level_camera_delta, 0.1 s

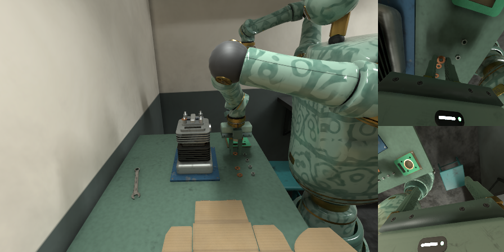R 288 161 1054, 0 100 0, 19 0 98, 110. L 162 409 695, 1 100 0, 100 -1 -4, 20. Base. Camera 458, -2 38 92, 100 6 0

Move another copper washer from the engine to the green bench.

R500500500 L503524499500500500480 B500500500
